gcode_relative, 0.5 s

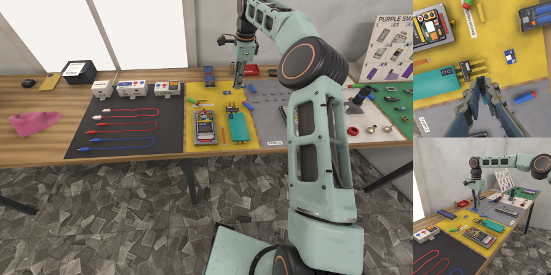R 649 254 121, -1 0 -100, 92 40 -1, 13. Base. Camera -9 160 595, 57 20 -79, 33 -94 0

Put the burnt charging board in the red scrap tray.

G91 G1 X9.5 Y-2.8 Z-0.6 A0.0 B0.0 C0.0 S8.0
